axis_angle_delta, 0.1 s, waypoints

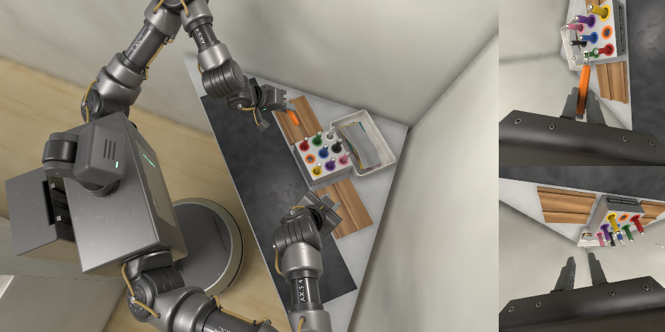R 561 -199 1051, 66 26 -71, -37 93 0, 25. L 567 110 1074, 70 -10 -71, -62 42 -66, 16. Base. Camera 308 -351 1969, 8 35 -93, 93 -37 -6

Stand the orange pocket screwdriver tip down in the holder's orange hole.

right position: 0.0 -0.4 0.1; rotation: -0.51 0.65 -0.56 0.1
left position: 0.0 -1.1 0.2; rotation: 0.67 -0.12 -0.73 9.4; gripper: 1.0
base: 0.0 0.0 0.0
